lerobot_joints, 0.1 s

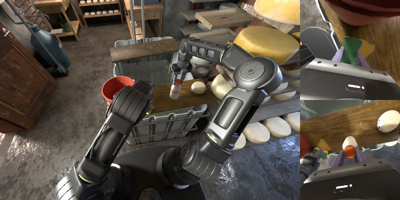R joints 37 27 38 90 -39 71 11, 531 -326 996, -1 0 -100, 0 -100 0, 40. L joints -60 69 -37 88 20 44 75, 488 -84 818, 5 7 -100, 79 -61 0, 43. Torso joints 578. Camera 43 -19 1576, 55 -13 -82, -23 -97 0
{"right_j1.pos": 37.1, "right_j2.pos": 27.4, "right_j3.pos": 37.5, "right_j4.pos": 90.3, "right_j5.pos": -38.7, "right_j6.pos": 71.3, "right_j7.pos": 11.4, "right_grip.pos": 37, "left_j1.pos": -60.0, "left_j2.pos": 68.7, "left_j3.pos": -37.3, "left_j4.pos": 88.3, "left_j5.pos": 20.2, "left_j6.pos": 44.4, "left_j7.pos": 75.3, "left_grip.pos": 39, "t1.pos": 578.2}

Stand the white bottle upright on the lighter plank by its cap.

{"right_j1.pos": 30.7, "right_j2.pos": 32.5, "right_j3.pos": 36.6, "right_j4.pos": 85.2, "right_j5.pos": -40.8, "right_j6.pos": 73.2, "right_j7.pos": 15.7, "right_grip.pos": 28, "left_j1.pos": -60.0, "left_j2.pos": 68.8, "left_j3.pos": -37.3, "left_j4.pos": 88.3, "left_j5.pos": 20.2, "left_j6.pos": 44.4, "left_j7.pos": 75.3, "left_grip.pos": 37, "t1.pos": 578.3}
